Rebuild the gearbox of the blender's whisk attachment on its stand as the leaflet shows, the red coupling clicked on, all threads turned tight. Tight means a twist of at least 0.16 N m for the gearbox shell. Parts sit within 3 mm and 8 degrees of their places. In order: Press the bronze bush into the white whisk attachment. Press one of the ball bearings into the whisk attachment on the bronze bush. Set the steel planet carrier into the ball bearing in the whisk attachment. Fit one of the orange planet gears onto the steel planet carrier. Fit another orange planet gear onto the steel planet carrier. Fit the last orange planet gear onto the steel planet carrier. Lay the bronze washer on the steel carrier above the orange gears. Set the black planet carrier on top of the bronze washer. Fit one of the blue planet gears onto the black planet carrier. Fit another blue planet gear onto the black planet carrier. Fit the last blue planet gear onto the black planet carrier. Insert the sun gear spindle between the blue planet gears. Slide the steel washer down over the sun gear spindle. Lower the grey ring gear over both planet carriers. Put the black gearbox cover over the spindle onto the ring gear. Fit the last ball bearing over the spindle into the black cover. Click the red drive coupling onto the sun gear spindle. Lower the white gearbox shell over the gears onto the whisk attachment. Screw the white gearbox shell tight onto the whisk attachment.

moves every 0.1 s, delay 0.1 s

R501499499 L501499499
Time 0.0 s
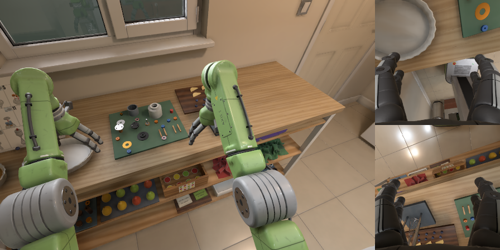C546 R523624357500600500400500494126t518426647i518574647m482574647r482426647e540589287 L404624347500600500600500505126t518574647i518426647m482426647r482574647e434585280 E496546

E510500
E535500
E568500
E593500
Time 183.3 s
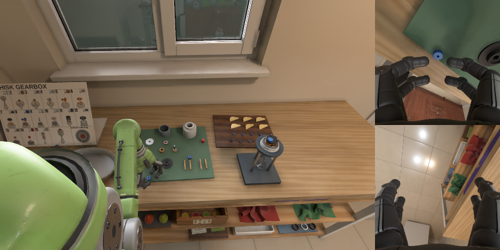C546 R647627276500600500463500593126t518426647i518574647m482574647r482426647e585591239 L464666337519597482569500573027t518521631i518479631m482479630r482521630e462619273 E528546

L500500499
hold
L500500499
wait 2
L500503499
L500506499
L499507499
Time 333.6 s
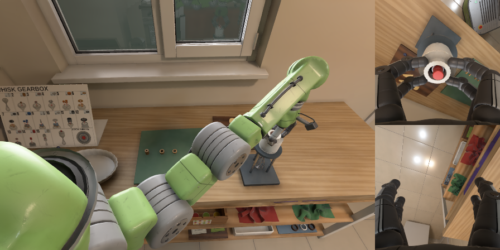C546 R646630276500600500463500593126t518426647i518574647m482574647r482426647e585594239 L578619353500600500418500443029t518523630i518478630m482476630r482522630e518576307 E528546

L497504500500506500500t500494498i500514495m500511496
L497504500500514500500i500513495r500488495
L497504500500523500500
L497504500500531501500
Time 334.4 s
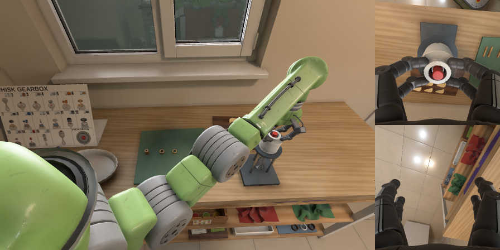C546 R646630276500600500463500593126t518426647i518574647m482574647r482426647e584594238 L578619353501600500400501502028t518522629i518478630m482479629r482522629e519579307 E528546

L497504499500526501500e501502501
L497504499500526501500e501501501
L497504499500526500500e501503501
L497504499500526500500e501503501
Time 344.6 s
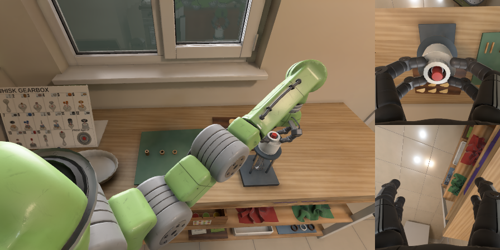C546 R646631276500600500463500593126t518426647i518574647m482574647r482426647e585595239 L578621353500600500402500480035t518526630i518475630m482475629r482526630e518577307 E528546

L498503501500472500500
hold
Lr500503501
Lt500501500
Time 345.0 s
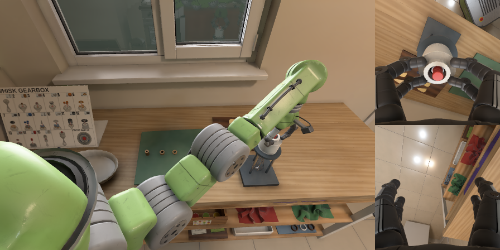C546 R646632277500600500463500593126t518426647i518574647m482574647r482426647e584596239 L578621353500600500410501456035t518527630i518475630m482475629r482526629e518577307 E528546

Lt500497501i500501502m500502501r500499502
Lt500495501i500504501m500504501r500497501
Lr500496501
Lt500496501i500505501m500504501r500496501
Li500499500m500500501r500496500
Lt500498500i500499500m500499500r500500501
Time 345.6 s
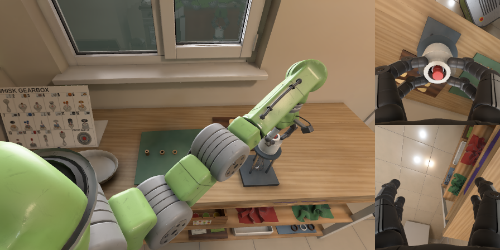C546 R646632276500600500463500593126t518426647i518574647m482574647r482426647e585595239 L578621353500600501410501456028t518522630i518478630m482478630r482524630e518577307 E528546

Lt500500499i500504499m500504499r500498499
Lt500498498i500510496m500509496r500494497
Lt500495497i500514494m500514494r500490495
Lt500493497i500513495r500490496
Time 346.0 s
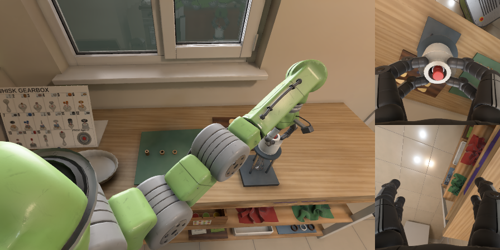C546 R646632276500600500463500593126t518426647i518574647m482574647r482426647e584595238 L578621353500600500410500456027t518522629i518478630m482479630r482522629e518577307 E528546

L497503499499502500500m500512495r500489496
L497503499499510500500
L497503499500519500500
L497503499500527500500
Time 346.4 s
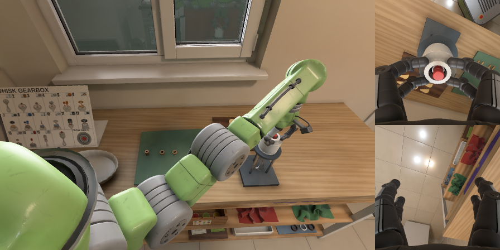C546 R646632276500600500463500593126t518426647i518574647m482574647r482426647e584595238 L578621353501600500405500469027t518522630i518479630m482479630r482522629e518577307 E528546

L497503499500532501500
L497503499500531501500
L497503499500527500500
L497503499500525500500
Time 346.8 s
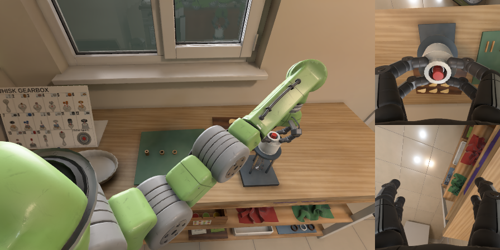C546 R646632276500600500463500593126t518426647i518574647m482574647r482426647e584595238 L578621353500600500401500512027t518522630i518479630m482479630r482522630e518579307 E528546

L497503499500525500500
L497503499500526500500
L497503499500526500500e502503501
L497503499500525501500
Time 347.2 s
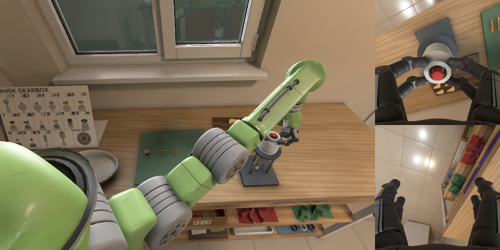C546 R646632276500600500463500593126t518426647i518574647m482574647r482426647e584596238 L578622353500600500412500547027t518522630i518479630m482479630r482522630e519581307 E528546

L497503499500525500500
L497503499500525500500
L497503499500525500500
L497503499500526500500
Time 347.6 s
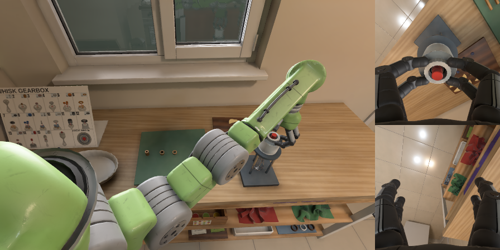C546 R646632276500600500463500593126t518426647i518574647m482574647r482426647e584596238 L578622353500600500434500575027t518522630i518479630m482479630r482522630e519582308 E528546

L497503499500526500500
L497503499500525501500
L497503499500525501500
L497503499500525500500
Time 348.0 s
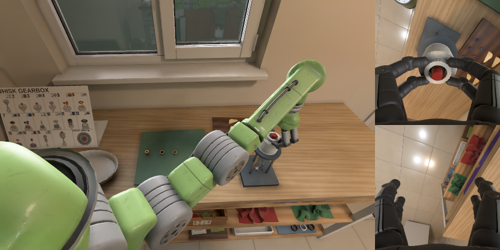C546 R646632276500600500463500593126t518426647i518574647m482574647r482426647e584596238 L578622353500600500465500594027t518522630i518479630m482479630r482522630e520584308 E528546

L497502499500525500500
L497502499500525500500
L497502499500525500500
L497502499500526500500
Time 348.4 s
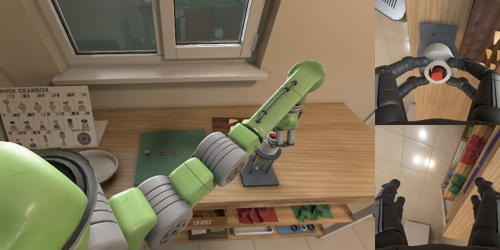C546 R646632276500600500463500593126t518426647i518574647m482574647r482426647e584596238 L578622353500600500501500600027t518522630i518479630m482479630r482522630e520585308 E528546

L497502499500526500500
L497502499500525500500
L497502499500525500500
L497502499500525500500
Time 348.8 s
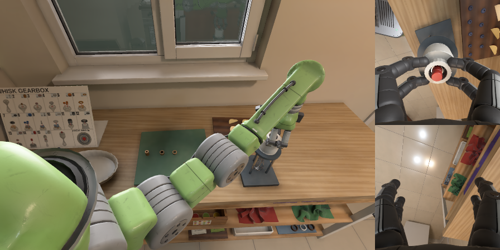C546 R646632276500600500463500593126t518426647i518574647m482574647r482426647e584596238 L578622353500600500537499593027t518522630i518479630m482479630r482522630e520587308 E528546

L497502499500525500500
L497502499500525500500
L497502499500526501500
L497502499500526501500
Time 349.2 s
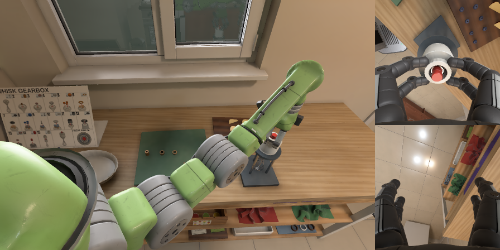C546 R646632276500600500463500593126t518426647i518574647m482574647r482426647e584596238 L578622353500600500564499577027t518522630i518479630m482479630r482523630e520588309 E528546

L497502499499525500500
L497502499499525500500
L497502499500525500500
L497502499500525500500
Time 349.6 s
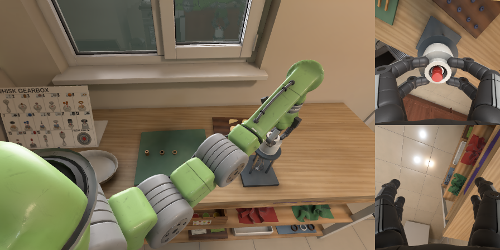C546 R646632276500600500463500593126t518426647i518574647m482574647r482426647e584596238 L577622353500600500589500545027t519522630i518479630m482480630r482523630e520587309 E528546

L497502499500523500500
L497502499500515500500
hold
hold
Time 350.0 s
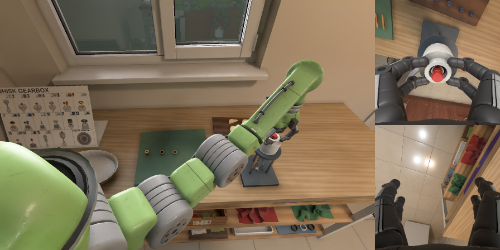C546 R646632276500600500463500593126t518426647i518574647m482574647r482426647e584596238 L577622353500600500597500525027t519522630i518479630m482480630r482523630e520588309 E528546

L497502499500505500500
L497502499500509500500
L497502499500510500500
Re501501501 L497502499500509501500e500497500
